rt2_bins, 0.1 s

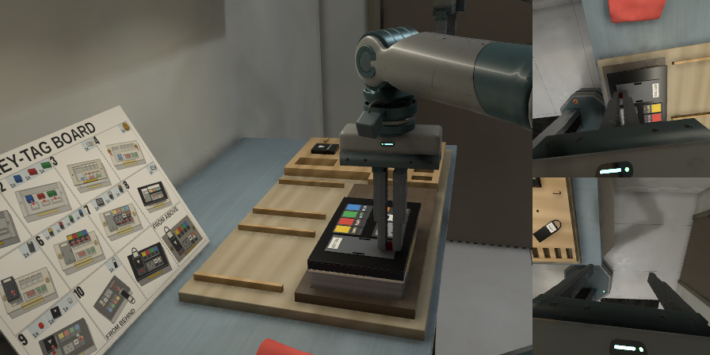R 476 -331 216, 0 0 -100, 0 -100 0, 128. L 393 507 99, -1 0 -100, 99 13 -1, 9. Base. Camera 210 1177 469, 46 -81 -36, -88 -46 -7

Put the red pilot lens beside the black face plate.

0 128 128 128 128 128 128 0 129 128 128 128 128 128 255 128 128 128
